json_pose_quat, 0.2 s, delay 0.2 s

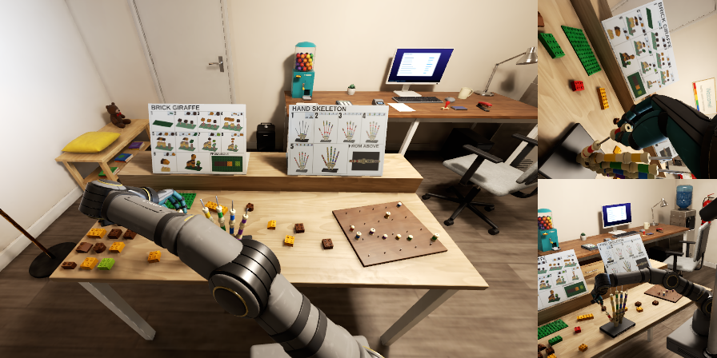R 452 375 966, 3 -38 -92, 99 -10 8, 5, tips 12 30 105, 20 47 105, 5 48 105. Base. Camera 25 153 1415, 78 -6 -62, -7 -100 0
{"arm": {"position": [0.452, 0.375, 0.966], "rotation": [0.157, 0.733, 0.652, -0.117], "gripper": 0.005, "thumb": [0.012, 0.030, 0.105], "index": [0.020, 0.047, 0.105], "middle": [0.005, 0.048, 0.105]}, "base": [0.000, 0.000, 0.000]}

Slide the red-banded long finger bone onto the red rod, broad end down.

{"arm": {"position": [0.450, 0.375, 0.958], "rotation": [0.170, 0.729, 0.647, -0.145], "gripper": 0.000, "thumb": [0.012, 0.035, 0.102], "index": [0.019, 0.045, 0.104], "middle": [0.005, 0.044, 0.103]}}
